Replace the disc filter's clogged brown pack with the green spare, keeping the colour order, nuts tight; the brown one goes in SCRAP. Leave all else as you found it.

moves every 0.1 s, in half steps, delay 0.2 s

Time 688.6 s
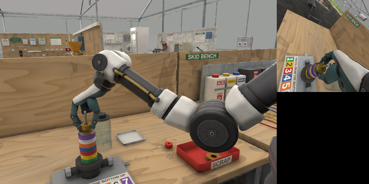C515 R457563393500600499408500538026t514527624i525569626m506568625r490540558l478541553e539545341

R497496494501610499500t504513496m500494498r499501499
R497496494501610499500t504514496
R497496494501610499500t504518495i498488497m500492497r500501499
R496494496501602499500t505521494i498488497m500491497r500502499
R496494496501594499500t504520494m500492497r500501499
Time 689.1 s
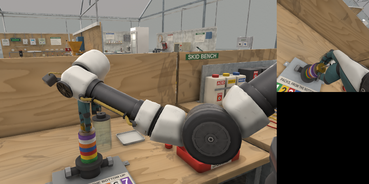C515 R457563393500600499483501599026t515527624i524569625m506567625r490542557l478542551e528536332

R497494497501574499500t502509498i499495499m500496499
R499494499501552501500t501499500i500501500m500501500r500499501
R500494497501520501500t501497500i500503500m500503500
R500494497500488500500t502496500i500505500m500504500
R500496497499454499500t501494500i500506500m500506500r500499502l500499501
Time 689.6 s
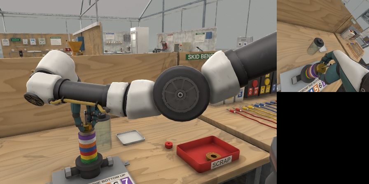C515 R457563393499600500548500588029t513525624i524570625m506568625r490542556l478542551e518521336

R501496496500430500500i500503500m500506500r500499504l501498505
R504496496500412500500m500503500r500499503l500499504
R504496496501400501500r500499506l500499503
R504496499503394500500l500500502
R503496500503390500500r500500504
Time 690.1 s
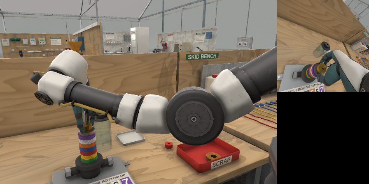C515 R457563392500600499494501600041t515519624i524575625m506576625r490541560l478540555e529537332

R501494501500392500500r500500502l500500502
R501496499500388500500
R501496499500384500500r500500501l500500502
R501496499500384500500
R501494499500384500500l501499502
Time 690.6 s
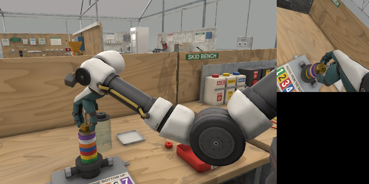C515 R457563393500600500413500549042t515518624i524575625m506575625r490540565l478540558e539545342

R501496499499386501500l501499501
R501496499497390500500
R501494499499400499500
R500494497500414500500
R501494499500434500500
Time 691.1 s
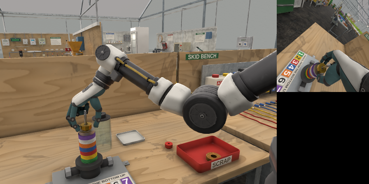C515 R457563393500600500413500451042t515518624i524575625m506575625r490540566l479539560e536532361

R503494497500456500500
R503494497500476500500
hold
hold
hold
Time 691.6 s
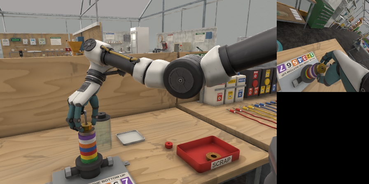C515 R457563393500600500442500419042t515518624i524575625m506575625r490540566l479539560e529519364

R501498496500526500500
R501496496500548500500t500505500i499494500m501495500
R504496496499538501500t500511500i499488500m501489500
Ri500488500m500489500
R500498497500502500500t500510501i501500500m500495501
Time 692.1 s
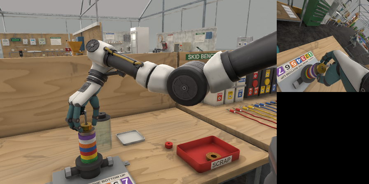C515 R457563393500600500429500429039t515519624i524573625m506574625r490540566l479539560e532526363

Rt501505499i499496499m499497499
Rt502521493i498489496m499490495r500500498l500500498
Rt504533486i497481494m499483492r500500497
Rt504536484i497480493m499482492r500500497l501500497
R501496499500502500500t504537484i497479493m500480492r500500497
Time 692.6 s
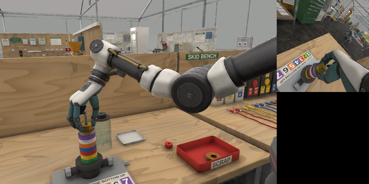C515 R457563393500600500425500434027t515526624i524568626m506569626r490540566l479539559e534528363

R501496499500516500500m500480492r500500497l501501497
R501496499500534500500r500500497
R501498499503560500500r500500497l500500498
R500498497501584499500r500500497l500500498
R501498496500600500500
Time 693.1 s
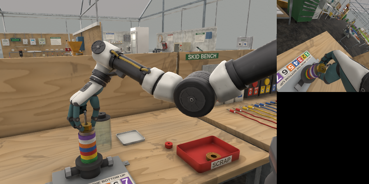C515 R457563393500600499415500448025t515527624i525566625m507568625r490540560l479540555e537534360

R501498496500610500500
R500498497500614500500r499501499l500501499
R500498497501614499500
R503498497501614499500
R503498500501614499500t510537484m498479491r500501499l500501499
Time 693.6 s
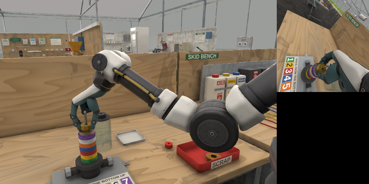C515 R457563392499600499408500538025t513527624i525566625m507568625r490540558l479540552e539545340

R506498503501616499500t516536485i496483494m497476490
R506496500500482500500t521535485i496485494m496475489r500501499
Rt524535485m497474489r500502499
Rt524536484
hold
